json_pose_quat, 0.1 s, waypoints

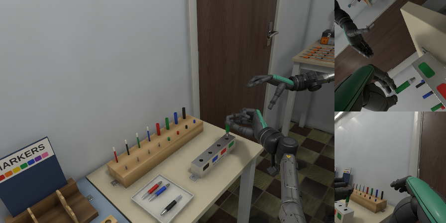R 488 -127 141, 31 79 -53, 69 19 70, 96, tips 15 -12 123, 21 106 124, 4 106 125, -13 107 122, -28 104 102. L 492 82 130, 97 23 1, -23 97 0, 9, tips 15 -34 125, 24 -59 126, 6 -58 125, -10 -40 64, -21 -40 57. Base. Camera 114 709 610, 64 -57 -51, -70 -70 -10
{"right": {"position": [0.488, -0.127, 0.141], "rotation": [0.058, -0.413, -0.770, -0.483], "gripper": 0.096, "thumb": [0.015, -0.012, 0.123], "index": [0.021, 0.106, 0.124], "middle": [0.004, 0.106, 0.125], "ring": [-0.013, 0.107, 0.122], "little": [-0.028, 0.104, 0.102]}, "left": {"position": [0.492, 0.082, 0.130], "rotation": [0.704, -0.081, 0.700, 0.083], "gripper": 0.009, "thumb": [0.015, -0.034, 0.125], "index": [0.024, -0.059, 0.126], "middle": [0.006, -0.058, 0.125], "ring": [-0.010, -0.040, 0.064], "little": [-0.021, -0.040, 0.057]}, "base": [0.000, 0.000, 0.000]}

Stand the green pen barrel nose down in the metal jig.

{"right": {"rotation": [0.058, -0.416, -0.771, -0.480]}, "left": {"position": [0.494, 0.083, 0.099], "rotation": [0.704, -0.082, 0.700, 0.083], "gripper": 0.000, "thumb": [0.015, -0.038, 0.124], "index": [0.023, -0.057, 0.125], "middle": [0.006, -0.057, 0.125]}}
